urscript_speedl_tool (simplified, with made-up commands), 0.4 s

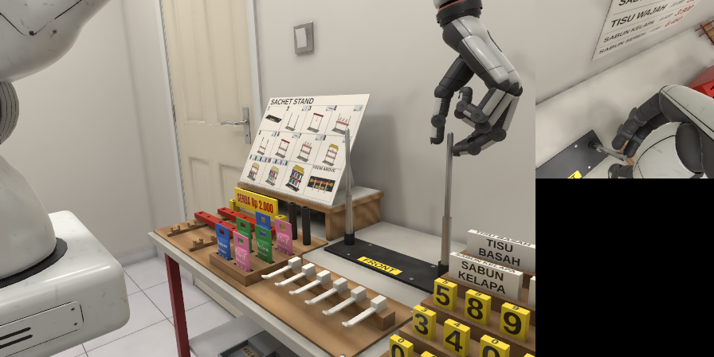R 316 106 676, -37 90 21, 77 43 -47, 19, tips 21 46 177, 34 86 178, 9 87 178, -14 57 94, -30 55 84. Base. Camera 376, -1 22 97, 100 7 0

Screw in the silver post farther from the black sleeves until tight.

speedl(in_tool([0.004, -0.001, 0.000, 0.00, -0.75, -1.57]), a=5)
rq_move(219)
set_thumb([0.000, 0.000, 0.000])
set_index([0.000, 0.000, 0.000])
set_middle([0.000, 0.000, 0.000])
set_ring([0.000, 0.000, 0.000])
set_little([0.000, 0.000, 0.000])
set_base([0.000, 0.000, 0.000])
